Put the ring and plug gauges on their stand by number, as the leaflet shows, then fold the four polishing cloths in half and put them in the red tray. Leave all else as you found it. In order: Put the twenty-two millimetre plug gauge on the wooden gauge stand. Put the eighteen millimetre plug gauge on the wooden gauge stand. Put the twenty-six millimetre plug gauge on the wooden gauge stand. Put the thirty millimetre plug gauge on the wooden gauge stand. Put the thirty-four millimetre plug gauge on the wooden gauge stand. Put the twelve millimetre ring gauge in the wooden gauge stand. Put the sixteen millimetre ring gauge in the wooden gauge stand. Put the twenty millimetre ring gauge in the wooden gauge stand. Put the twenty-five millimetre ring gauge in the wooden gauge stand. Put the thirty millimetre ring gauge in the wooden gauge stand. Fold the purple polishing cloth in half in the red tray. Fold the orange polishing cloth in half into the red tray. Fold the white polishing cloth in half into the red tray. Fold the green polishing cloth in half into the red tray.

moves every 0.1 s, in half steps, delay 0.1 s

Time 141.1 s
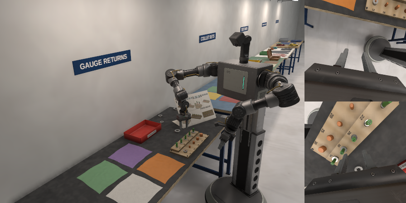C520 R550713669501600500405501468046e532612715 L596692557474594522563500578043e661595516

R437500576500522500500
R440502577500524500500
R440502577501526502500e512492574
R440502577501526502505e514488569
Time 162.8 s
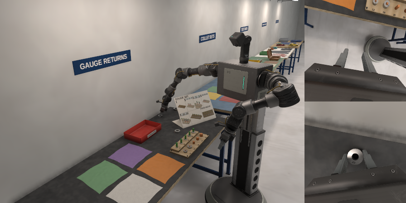C520 R505741800463593508522500598044e563624785 L596692557474594521563500578043e661596516

R503456496
R505440491
R498428479500496500500
R487430460500490500500
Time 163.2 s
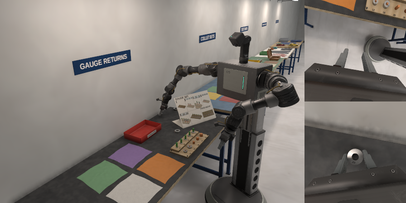C520 R506732798463593508522500598044e568614792 L596692557474594521563500578043e661596516

R472442440499486498500
R461454426499484498500
R456464415500482500500
R456468412500480500500
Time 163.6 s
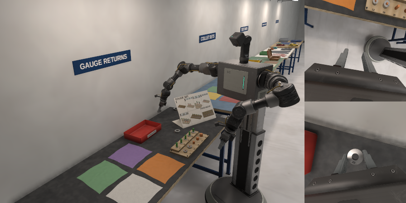C520 R501721788463593505514500599044e569611792 L596692557474594521563500578043e661596516

R465472410500476500500
R469476406500472500500e470498475
R473482404498470501500e462498468
R472486402498470501500e463502465
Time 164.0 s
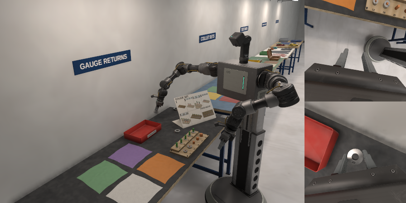C520 R493716769463593499496500600044e563611788 L596692557474594521563500578043e661596516

R476490402500470500500
R481492402500470500500
R491490404500468500500
R504492409500468500500
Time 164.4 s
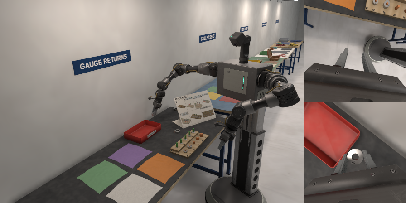C520 R488714748464593490475500597044e556612781 L596692557474594521563500578043e661595516

R519494412500468500500
R535496418500466500500
R550498421498464501500
R561500425498464501500e496496496
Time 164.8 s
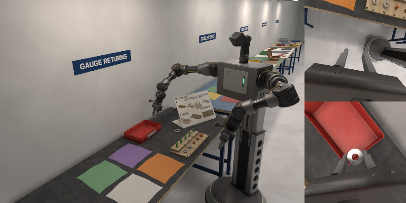C520 R491713730467593482452500588044e552613776 L596692557474594521563500578043e661595516

R567500424500464500500
R570500425500464500500
R570502425499464498500
R570502425499462498500
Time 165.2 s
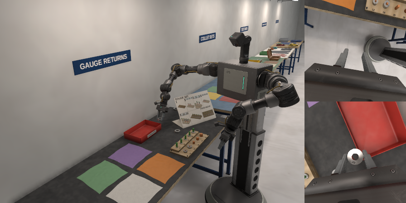C520 R504713714473593474431500572044e551612775 L596692557474594521563500578043e661596516

R570500425499462498500
R569500428498464501500e481502471
R569500428498464501500
R569500428500464500500
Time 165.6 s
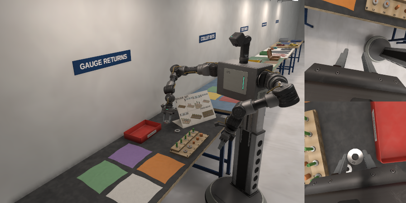C520 R519713698481593468414500551044e548614770 L596692557474594521563500578043e661596516

R571502427500464500500
R571500427500464500500
R571500427499464498500
R571500427499464498500e473510436
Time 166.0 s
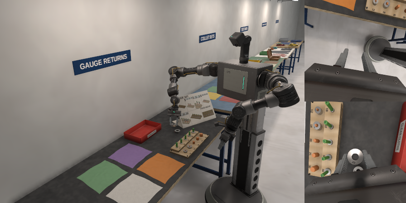C520 R534714683490593464404500527044e543616761 L596692557474594521563500578043e661596516

R569502428500464500500e472508429
R570502430500464500500e474510426
R570504430500466500500
R569508432500470500500
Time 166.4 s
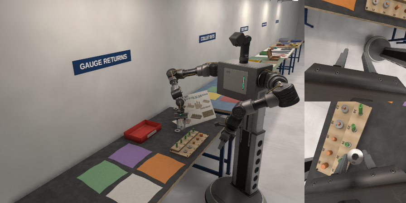C520 R548714668500593462400500501044e537619747 L596692557474594521563500578043e661595516

R566518436500480500500
R561524443
R550524453e498530434
R541522462e500524446
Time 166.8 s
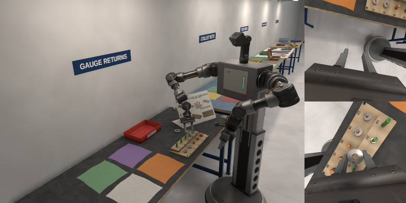C520 R562718654505593463401500486044e535625730 L596692557474594521563500578043e661595516

R531516471
R521510483
R510504493
hold
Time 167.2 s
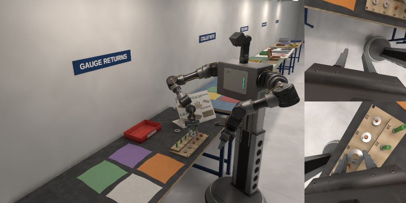C520 R569722647505593463401500486044e535629721 L596692557474594522563500578043e661595516

hold
hold
R500498500
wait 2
R500508500
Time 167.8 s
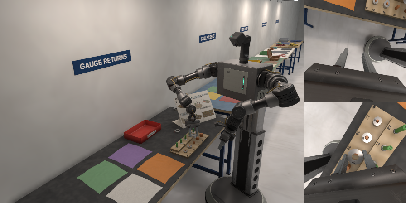C520 R569722647505593463401500486044e535629721 L596692557474594522563500578043e661595516

R499518498
R499526498
R500528500
R500526500
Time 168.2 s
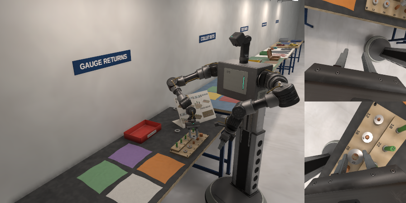C520 R569726647505593463401500486044e536632721 L596692557474594521563500578043e661595516

R501524502
R500518500
R500514500
R500510500
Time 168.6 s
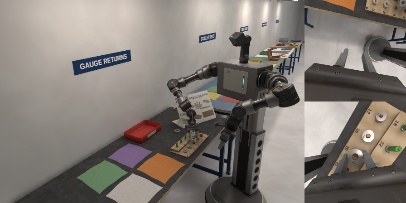C520 R569731647505593463401500486044e537636721 L596692557474594521563500578043e661595516

R500506500
R500506500
R500506500
R502506499
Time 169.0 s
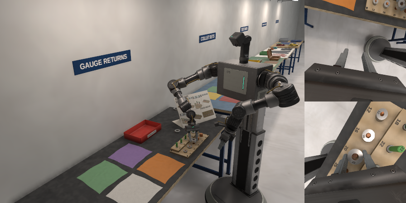C520 R569733647505593463401500486044e538637721 L596692557474594521563500578043e661595516

R502504499
R501502502
hold
hold
R501508502
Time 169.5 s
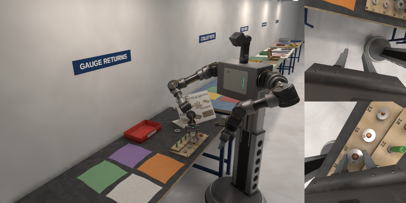C520 R569734647505593463401500486044e538638721 L596692557474594522563500578043e661595516

R501514502e502506495
R501514502e502504495
R499512503e501504497
R501510502e502506499
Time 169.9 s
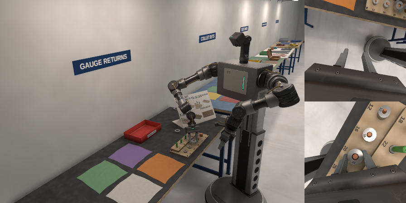C520 R569736647505593463401500487044e539639720 L596692557474594522563500578043e661595516

R501508502e502506499
Re502502499
hold
hold
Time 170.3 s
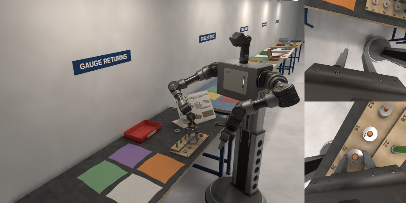C520 R569738647505593463401500486044e539640720 L596692557474594522563500578043e661596516

hold
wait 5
R501500502500500500510
R501500502500500500507
hold
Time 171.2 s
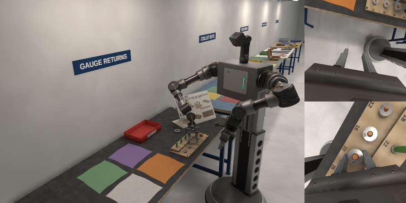C520 R569738647505593463401500486050e539640720 L596692557474594522563500578043e661595516

hold
hold
hold
R497490499
R498476501
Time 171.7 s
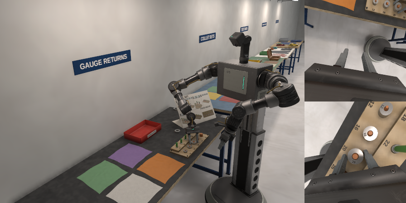C520 R569738647505593463401500486051e539640720 L596692557474594521563500578043e661596516

R500458500
R500444500
R495434509502502499500e483452506
R489434523504504500505e482444513
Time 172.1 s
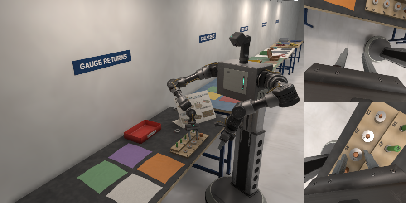C520 R569728647505593463401500487051e537635721 L596692557474594522563500578043e661596516

R480452546512510501500e486448516
R470472566520518499510e489454519
R462486581523522497500e494460523
R459492589526522498505
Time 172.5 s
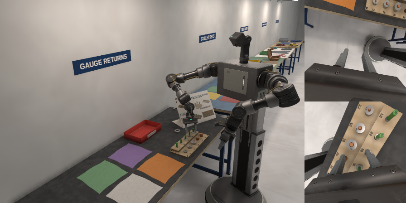C520 R564719658502596471400501496061e534625725 L596692557474594522563500578043e661596516

R460494591526522498500
R458494590526522498504
R460498591526522498500
R461502588524520499500e502476526
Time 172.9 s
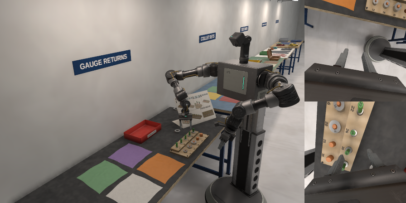C520 R555718677500599489401502512070e534618732 L596692557474594522563500578043e661596516

R462512586518514500500
R463522579511508499500
R468534574504504500500
R471538568
